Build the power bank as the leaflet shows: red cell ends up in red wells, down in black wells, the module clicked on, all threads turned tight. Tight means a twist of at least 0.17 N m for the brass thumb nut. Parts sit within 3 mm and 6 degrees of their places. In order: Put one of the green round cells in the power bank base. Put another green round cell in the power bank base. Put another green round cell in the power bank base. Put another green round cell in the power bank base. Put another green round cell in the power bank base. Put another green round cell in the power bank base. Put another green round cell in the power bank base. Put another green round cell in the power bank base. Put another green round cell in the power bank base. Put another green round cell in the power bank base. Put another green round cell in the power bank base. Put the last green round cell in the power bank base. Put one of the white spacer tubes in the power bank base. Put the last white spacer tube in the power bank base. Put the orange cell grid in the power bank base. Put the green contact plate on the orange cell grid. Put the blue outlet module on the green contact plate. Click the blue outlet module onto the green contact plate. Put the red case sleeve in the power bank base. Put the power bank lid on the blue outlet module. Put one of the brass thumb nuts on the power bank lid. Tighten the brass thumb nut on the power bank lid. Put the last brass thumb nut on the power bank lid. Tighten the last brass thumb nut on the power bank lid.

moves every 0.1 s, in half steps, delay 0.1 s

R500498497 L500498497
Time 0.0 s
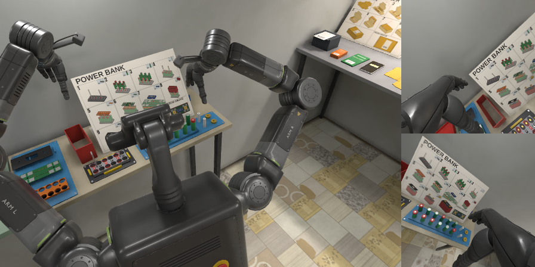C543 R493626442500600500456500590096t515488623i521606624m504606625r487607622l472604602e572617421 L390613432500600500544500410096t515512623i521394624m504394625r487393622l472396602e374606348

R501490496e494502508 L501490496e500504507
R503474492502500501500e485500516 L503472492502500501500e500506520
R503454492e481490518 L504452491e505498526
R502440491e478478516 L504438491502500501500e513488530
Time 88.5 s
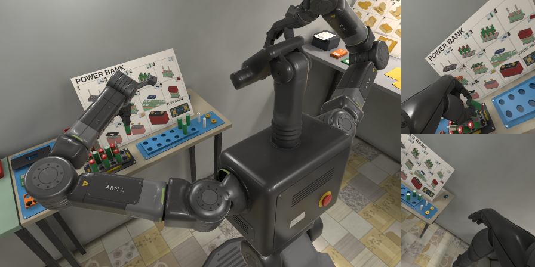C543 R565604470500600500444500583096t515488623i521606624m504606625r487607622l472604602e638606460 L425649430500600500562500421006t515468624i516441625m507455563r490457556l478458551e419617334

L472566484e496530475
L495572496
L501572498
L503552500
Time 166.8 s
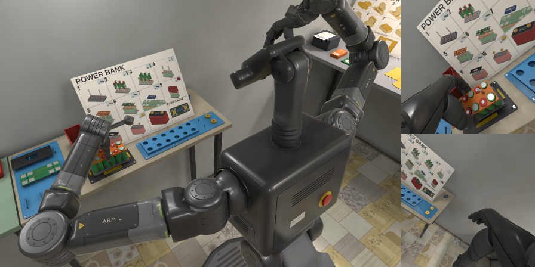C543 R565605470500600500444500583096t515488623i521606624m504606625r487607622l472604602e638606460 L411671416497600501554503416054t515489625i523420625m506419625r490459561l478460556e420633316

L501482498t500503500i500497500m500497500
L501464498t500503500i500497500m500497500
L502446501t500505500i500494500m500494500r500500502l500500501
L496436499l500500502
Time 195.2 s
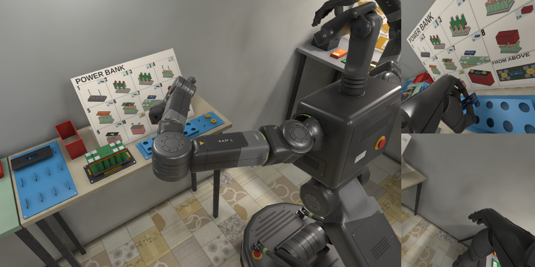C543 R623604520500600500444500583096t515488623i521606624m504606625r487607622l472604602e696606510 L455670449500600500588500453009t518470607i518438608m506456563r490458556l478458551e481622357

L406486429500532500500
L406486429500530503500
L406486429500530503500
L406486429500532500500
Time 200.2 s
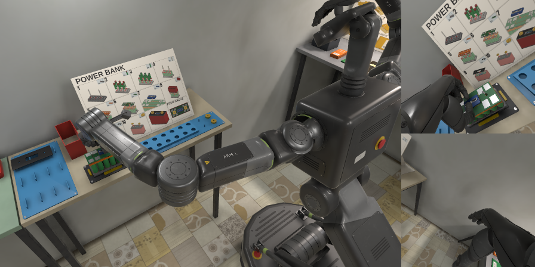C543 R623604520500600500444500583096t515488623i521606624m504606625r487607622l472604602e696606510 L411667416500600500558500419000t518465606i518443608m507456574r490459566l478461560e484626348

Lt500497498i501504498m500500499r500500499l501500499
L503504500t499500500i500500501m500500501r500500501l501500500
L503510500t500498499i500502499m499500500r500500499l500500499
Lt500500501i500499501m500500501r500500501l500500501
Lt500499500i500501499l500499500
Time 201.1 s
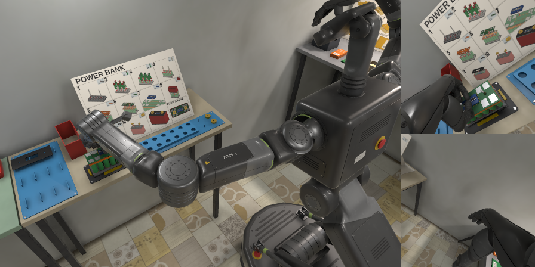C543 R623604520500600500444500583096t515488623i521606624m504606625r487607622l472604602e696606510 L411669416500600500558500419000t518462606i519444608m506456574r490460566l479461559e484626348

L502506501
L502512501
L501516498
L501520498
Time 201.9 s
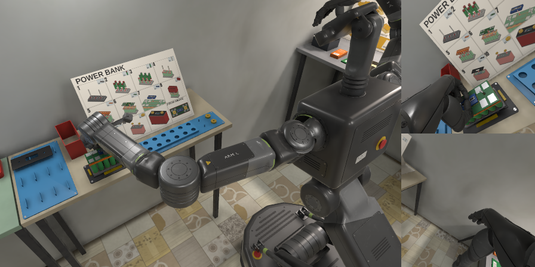C543 R624604520500600500444500583096t515488623i521606624m504606625r487607622l472604602e696606510 L411670416499600502558502419000t517460603i519444606m506456575r490460566l478461560e484626348

L500538497t501505506
L500540497i499498503
Lt502506508
Lt502507508
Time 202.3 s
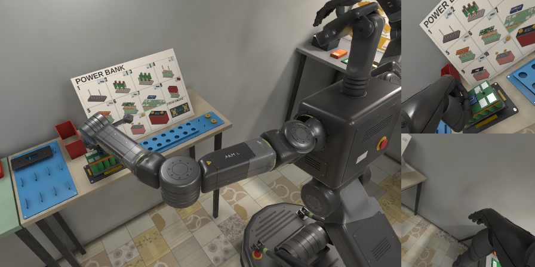C543 R624605520500600500444500583096t515488623i521606624m504606625r487607622l472604602e696606510 L411671416499600502558503419000t516460602i519445606m507456575r490460566l478461560e484626348

Lt502507509i498497504
Lt503508509
L494506501498500499500t503514509i498492504
L496514499497500498500t504521509i497484503
L500522497495500496500t502529506i496477501
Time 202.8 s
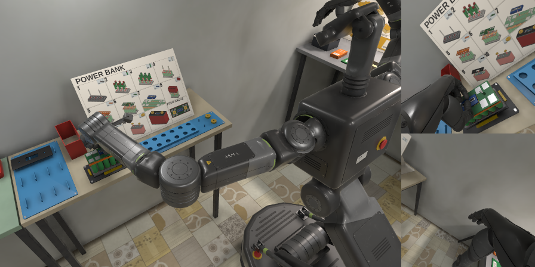C543 R623605520500600500444500583096t515488623i521606624m504606625r487607622l472604602e696606510 L410670417499600502558503419004t517465606i517437610m507456575r490460566l478461560e484626349

L506508492t502527503i498486498
L506480492t502523503i500495498
L500438497t500507499i501502498
L500412503t498494498
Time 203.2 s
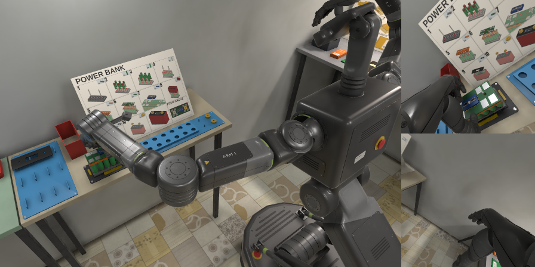C543 R623604520500600500444500583096t515488623i521606624m504606625r487607622l472604602e696606510 L410666416500600500558500419036t519491609i516424608m506456575r490460566l478461560e484626349

L502434501t498491498i500501500
L503470502t499493498
Lt499496499
hold
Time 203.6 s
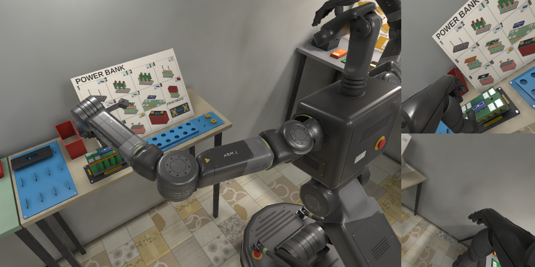C543 R623604520500600500444500583096t515488623i521606624m504606625r487607622l472604602e696606510 L410658416500600500558500419026t517481606i516425608m506456575r490460566l478461560e483624350

hold
hold
hold
B499504499
B498511496
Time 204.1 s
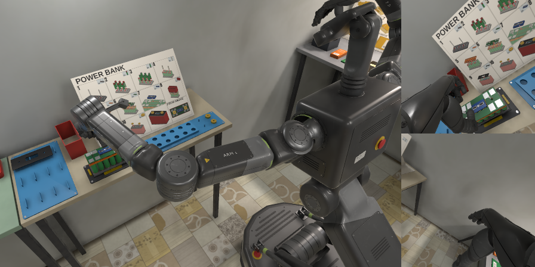C543 R623605520500600500444500583096t515488623i521606624m504606625r487607622l472604602e696606510 L410657417500600500558500419025t516481606i516425608m506456575r490460566l478461560e483624350

B496520492
B495528488
B494535486
B493541483
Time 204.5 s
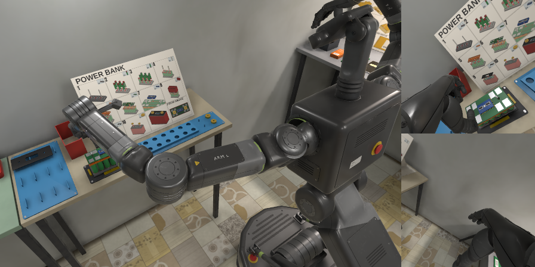C543 R618604511500600500446500584096t515488623i521606624m504606625r487607622l472604602e691606499 L403657415500600500556500417025t516481606i516425608m506456575r490460566l478461560e473624346

B492547481
B491553478
B490558476
B489561475
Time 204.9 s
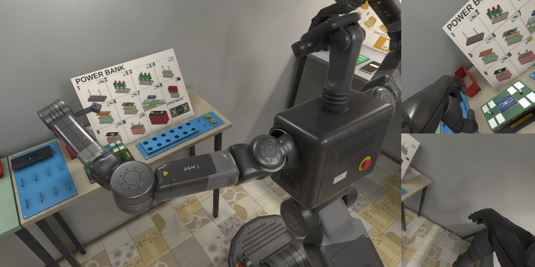C543 R609604495500600500452500588096t515488623i521606624m504606625r487607622l472604602e681606478 L388657413500600500550500413025t516481606i516425608m506456575r490460566l478461560e453624340

B489564475
B489566474
B489566473
L502498501 B489566472
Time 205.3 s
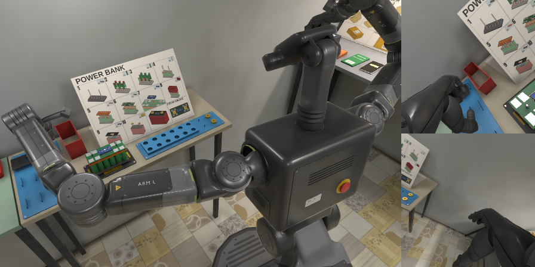C543 R595604475500600500459500591096t515488623i521606624m504606625r487607622l472604602e666606453 L368658411500600500543500410025t516481606i516425608m506456575r490460566l478461560e428624333

B489564473
B490561475
B490558477
B490555478
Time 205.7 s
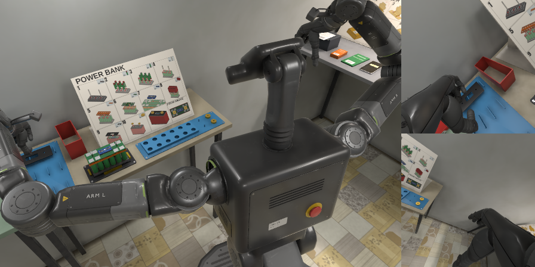C543 R581604458500600500466500594096t515488623i521606624m504606625r487607622l472604602e650606430 L349658411500600500536500407025t516481606i516425608m506456575r490460566l478461560e403624329

B491551479
B492544482
B493537485
B495531487
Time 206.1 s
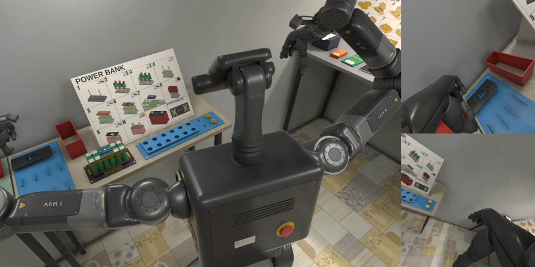C543 R569604446500600500471500596096t515488623i521606624m504606625r487607622l472604602e637606414 L335658411501600500531500405025t516481606i516425608m506456575r490460566l478461560e385624326

B496523490
B497515494
hold
hold
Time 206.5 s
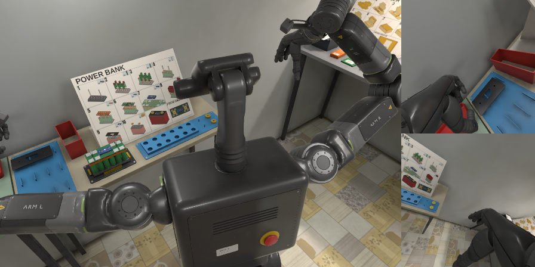C543 R565604441500600500473500596096t515488623i521606624m504606625r487607622l472604602e632607408 L330658412500600500529500404025t516481606i516425608m506456575r490460566l478461560e378624326

hold
hold
hold
hold
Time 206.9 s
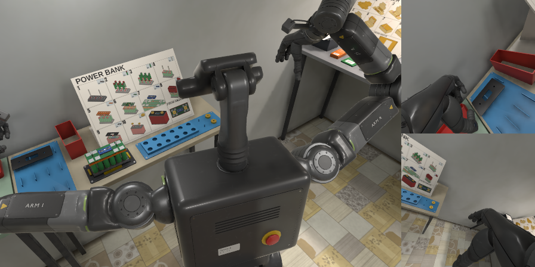C543 R565604442500600500473500596096t515488623i521606624m504606625r487607622l472604602e632606409 L331658412500600500529500404025t516481606i516425608m506456575r490460566l478461560e379624326

hold
hold
hold
hold
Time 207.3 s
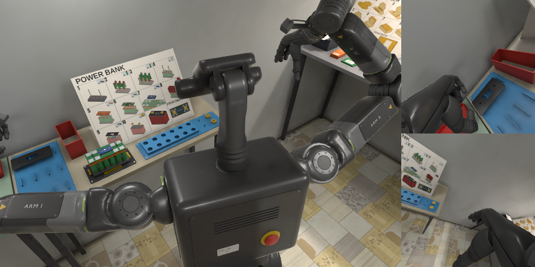C543 R565604442500600500473500596096t515488623i521606624m504606625r487607622l472604602e632606409 L331658412500600500529500404025t516481606i516425608m506456575r490460566l478461560e379624326

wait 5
Lt500500501i500499502
Lt501504508i500493510m499499511
Lt503514516i502481517m498486534
Lt500525516i504474514m499456548
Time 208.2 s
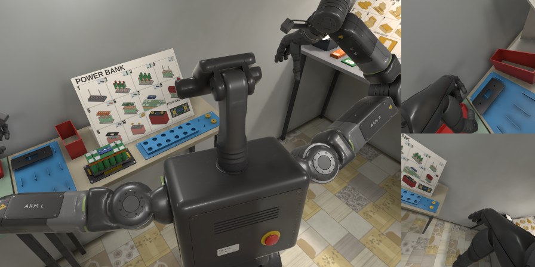C543 R565604442500600500473500596096t515488623i521606624m504606625r487607622l472604602e632606409 L331658412500600500529500404030t517483611i516420615m506457581r490460566l478461560e379624326

Lt500526509i506479506m501442538
Lt498518501i506490500m502453517
Lt498508498i504497499m501474501
Lt498503499
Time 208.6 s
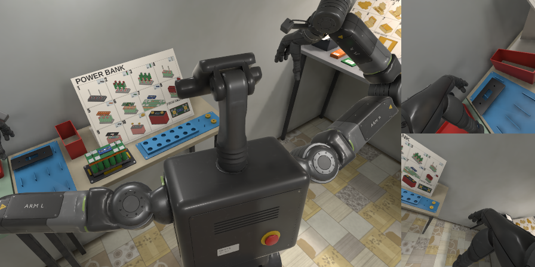C543 R565604442500600500473500596096t515488623i521606624m504606625r487607622l472604602e632606409 L331658412500600500529500404096t517511624i523395625m506400627r490460566l478461560e379624326

Lm500496499
hold
hold
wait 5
L521500516500520500500t500495501i500499499m500501500
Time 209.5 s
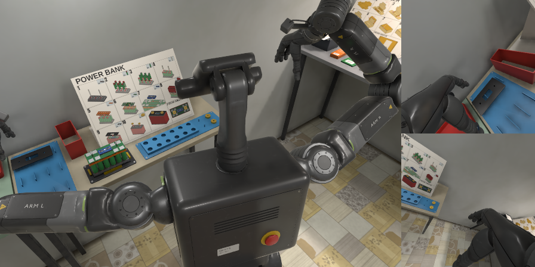C543 R565604442500600500473500596096t515488623i521606624m504606625r487607622l472604602e632606409 L331658412500600500529500404096t515512623i523398626m506394625r490460566l478461560e379624326

L543502532500538500500t500488502i500504500m500507500
L559502545500552500500t500485501i500509499m500512500
L564502548500556500500t499493500m500512500
L564502548500558500500t499496500m500505500
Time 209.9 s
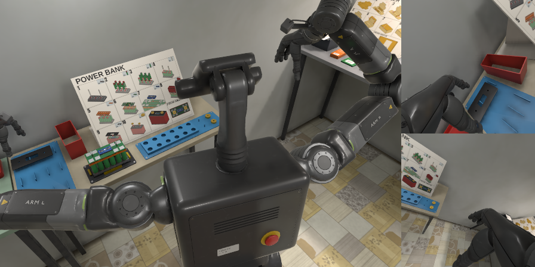C543 R565604442500600500473500596096t515488623i521606624m504606625r487607622l472604602e632606409 L339659419500600500503500400080t516500625i523407627m506403625r490460566l478461560e378622332

L564502548500558500500t500498500m500505500
L562502547502558501500t500496500i500501500m500501500
L564504548500560500500t500491500i500504501m500503500r500500499l501500499
L562504547500558500500t500498500i500502500m500501500r500500501l501500500e509488574
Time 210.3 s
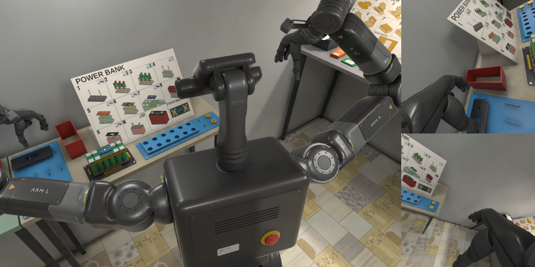C543 R565604442500600500473500596096t515488623i521606624m504606625r487607622l472604602e632606409 L351660428500600500463500407073t515496624i523409625m506408625r490460566l478461560e379621344

L562502547500558500500t500502500m500502500e516488575
L558502543500558500500r500500501e520492583
L553506540501556498500e523500585
L542516531501540498500
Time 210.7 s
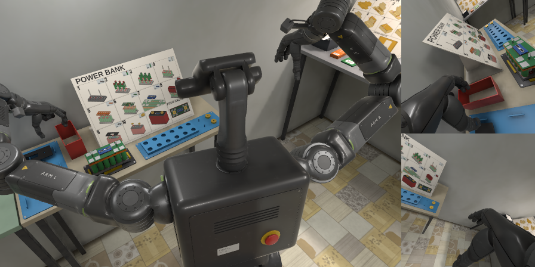C543 R565604442500600500473500596096t515488623i521606624m504606625r487607622l472604602e632606409 L363661438500600500430500429071t515496624i523410625m506410625r490460566l479461560e383620360

L530520523500522500500
L517512510
L509504502
L502498497502500501500
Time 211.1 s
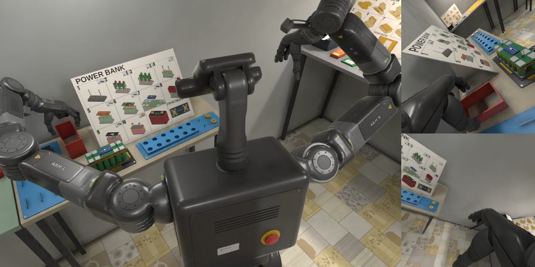C543 R565604442500600500473500596096t515488623i521606624m504606625r487607622l472604602e632606409 L368664442500600500420500440072t515497624i523410625m506410625r490460566l479461560e385621364

hold
hold
hold
hold
hold
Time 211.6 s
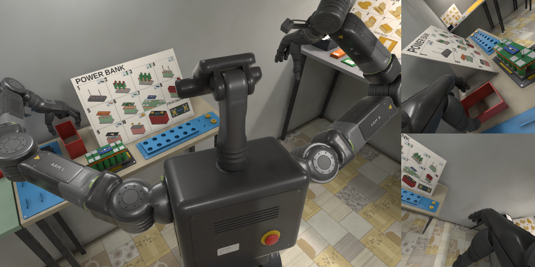C543 R565605442500600500473500596096t515488623i521606624m504606625r487607622l472604602e632606409 L368664442500600500420500440072t515497624i523410625m506410625r490460566l479461560e384621364

hold
hold
hold
L500498497
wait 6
L502510497
L502524497
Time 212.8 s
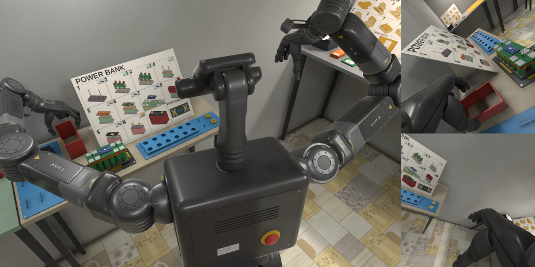C543 R565604442500600500473500596096t515488623i521606624m504606625r487607622l472604602e632606409 L368665442500600500420500440072t515497624i523410625m506410625r490460566l479461560e384621364

L502532497
L501528498t500497500i500504500m500503500
L501516498t500495500i500507500m500505500
Lt500495500m500505500
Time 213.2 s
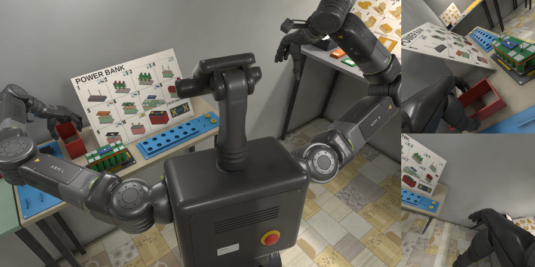C543 R565605442500600500473500596096t515488623i521606624m504606625r487607622l472604602e632606409 L368671441500600500420500440067t515494624i523414625m506412625r490460566l479461560e384624363

L501498498t500495500i500506500m500505500
Lt500495500i500506500m500505500
Lt500501500i500501500m500505500
Lt500501500m500505500
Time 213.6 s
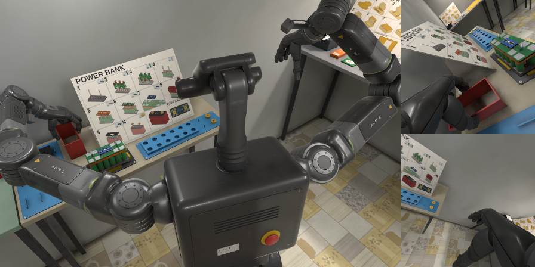C543 R565604442500600500473500596096t515488623i521606624m504606625r487607622l472604602e632606409 L368671441500600500420500440060t515492624i523418625m506417625r490460566l479461560e384624363

Lt500495500i500502500m500501500r500500499
Lt501489499i500504500m500501499r500500497l500500498
L501496498t501485499i500506500m500503499l500500497
L501494498r500500497
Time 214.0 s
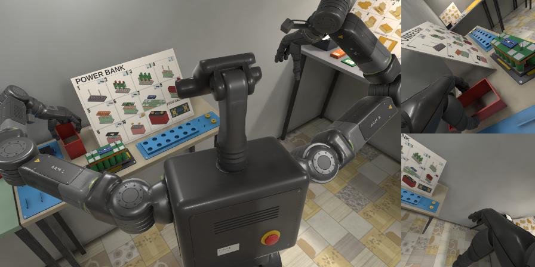C543 R565605442500600500473500596096t515488623i521606624m504606625r487607622l472604602e632606409 L368671441500600500420500440058t515490624i524418625m506417625r490460564l479461558e384624363

L501488498i499508500m500507500r500500497l501500497
L503476500m500507499r500500497
L503450500r500500497l501499498
L504426498500498500500m500506499r500500497l500500498e505464506
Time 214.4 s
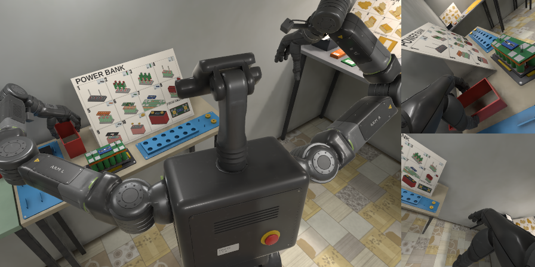C543 R565605442500600500473500596096t515488623i521606624m504606625r487607622l472604602e632606409 L368667442500600500420500440057t515491624i523418626m506418625r490460561l479461555e384622363

L513426490497488500500e497466480
L524438481497476500500r500499497l500500498e486476449
L534452471494460501500e479486422
L538454466494446501500e480490410
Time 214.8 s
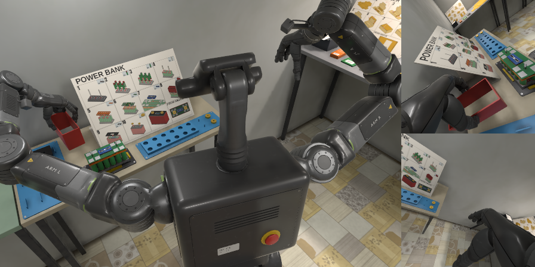C543 R565605442500600500473500596096t515488623i521606624m504606625r487607622l472604602e632606409 L372655438499600498430498429058t515491624i523418626m506418625r490460558l479460553e382617355

L545454464494438501500i500507499r499499499l500499499e486490412
L548456463494436501500
L555460464493436500500
L558464466493436500500r500499499l500499499
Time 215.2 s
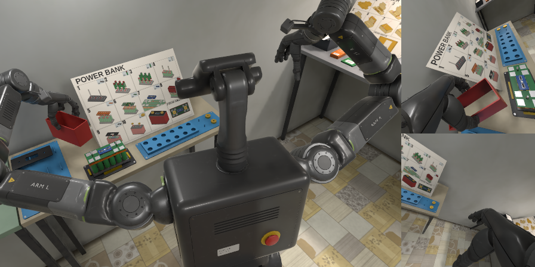C543 R565605442500600500473500596096t515488623i521606624m504606625r487607622l472604602e632606409 L381646431500600494466494406057t515491624i524418625m506418625r490459557l478459552e379616339

R501498498 L561472466493436500500
L563478470493436500500
L567484471493436500500
L570492473493436500500
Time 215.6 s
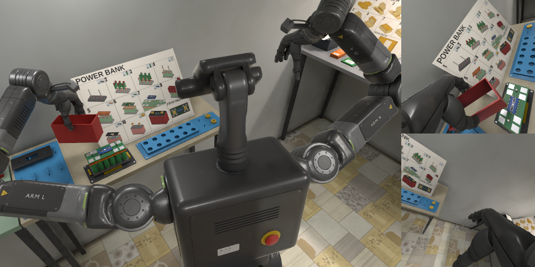C543 R565604442500600500473500596096t515488623i521606624m504606625r487607622l472604602e632606409 L393642425503599490509490401057t515491624i524418625m506418625r490458556l478458551e379616333

L568496476492436501500e504474511
L561500479492438501500e506470522
L554504481493450500500e506472522
L543514482496466499500e505482516
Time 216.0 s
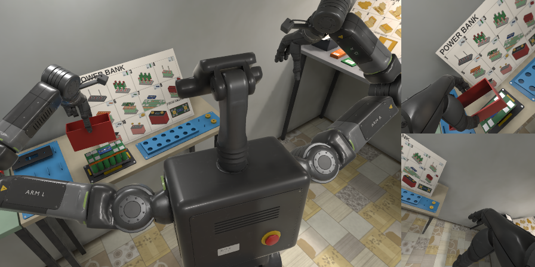C543 R565605442500600500473500596096t515488623i521606624m504606625r487607622l472604602e632606409 L406643420507599487547485413057t515491624i524418625m506418625r490458556l478458551e380611336

L527520490498482499500
L511528496
L501528498
L498526499
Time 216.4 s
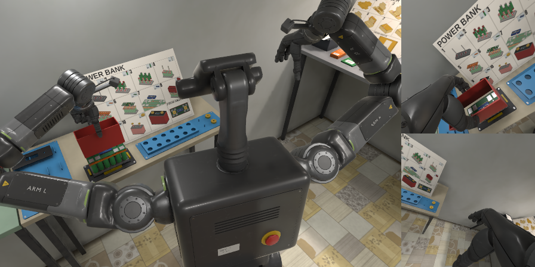C543 R565604442500600500473500596096t515488623i521606624m504606625r487607622l472604602e632606409 L409648419509599487554484417057t515491624i524418625m506418625r490458556l478458551e380611337

L500514500500500500500
L501504498
hold
hold
hold
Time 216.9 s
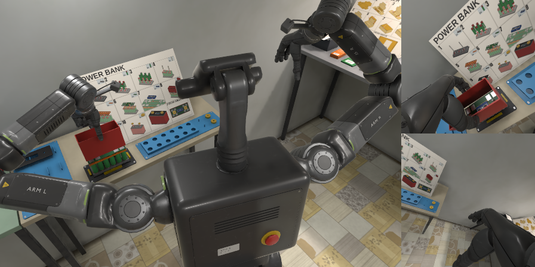C543 R565604442500600500473500596096t515488623i521606624m504606625r487607622l472604602e632606409 L409650419509599487554484417057t515491624i524418625m506418625r490458556l478458551e380612336

hold
L500498500
hold
L499498502
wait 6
L501500498
L501502498499498502500
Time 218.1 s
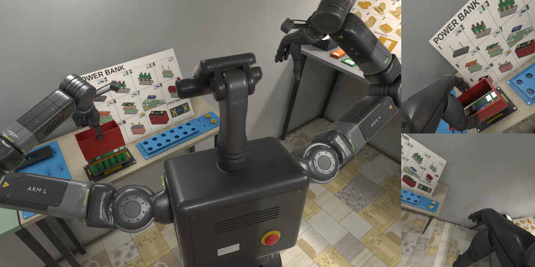C543 R565604442500600500473500596096t515488623i521606624m504606625r487607622l472604602e632606409 L409650419509599487554484417057t515491624i524418625m506418625r490458556l478458551e380612337

L501504498
L501506498
L501510498
L500510497
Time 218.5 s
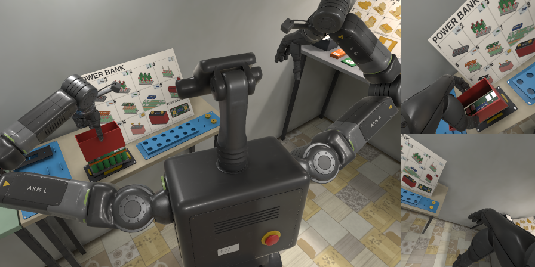C543 R565604442500600500473500596096t515488623i521606624m504606625r487607622l472604602e632606409 L409651419508599486555484418057t515491624i524418625m506418625r490458556l478458551e380612337

L501508496
L504504495
L505500494
L505498494
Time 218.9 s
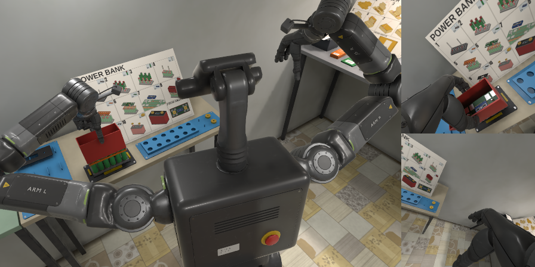C543 R565604442500600500473500596096t515488623i521606624m504606625r487607622l472604602e632606409 L409653419508599486555484418057t515491624i524418625m506418625r490458556l478458551e380613336

L505498494503500502500
L506500492508500503500
L507502488511500506500
L508502486512500507500
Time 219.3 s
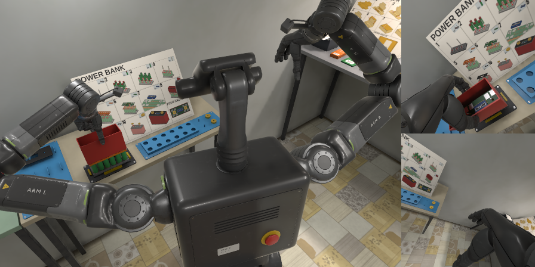C543 R565605442500600500473500596096t515488623i521606624m504606625r487607622l472604602e632606409 L410654418507599489555487417058t515491624i524418625m506418625r490458556l478458551e380614335

L510504487511500508500
L508504489511500508500
L506506492508500506500
L504508495505500504500
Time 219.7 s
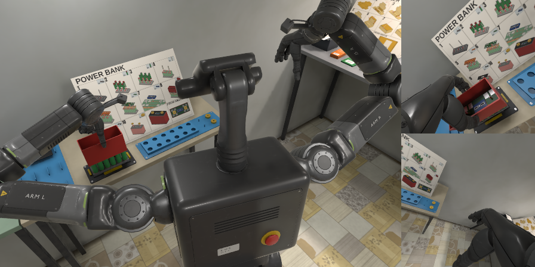C543 R565604442500600500473500596096t515488623i521606624m504606625r487607622l472604602e632606409 L411655416500600499555499417058t515491624i524418625m506418625r490458556l478458551e379617331

L501508498
hold
hold
hold
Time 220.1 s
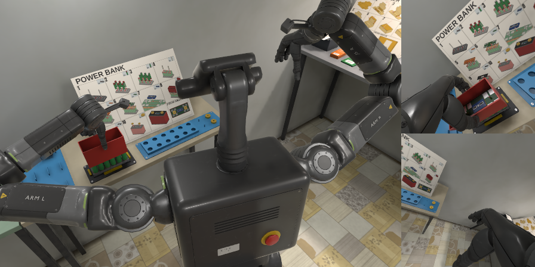C543 R565604442500600500473500596096t515488623i521606624m504606625r487607622l472604602e632606409 L411656416499600500556500417058t515491624i524418625m506418625r490458556l478458551e379617331

L498506499
L499516502
L499526502
L500530500
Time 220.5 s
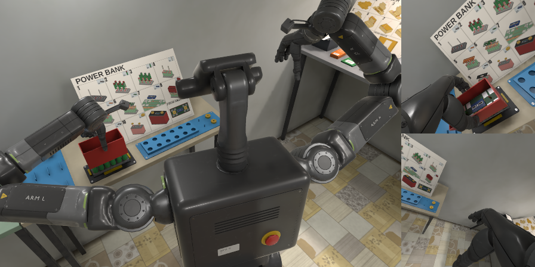C543 R565604442500600500473500596096t515488623i521606624m504606625r487607622l472604602e632606409 L411659416499600500555500417058t515491624i524418625m506418625r490458556l478458551e379618331

L500532497
L501528498
L501518498
hold
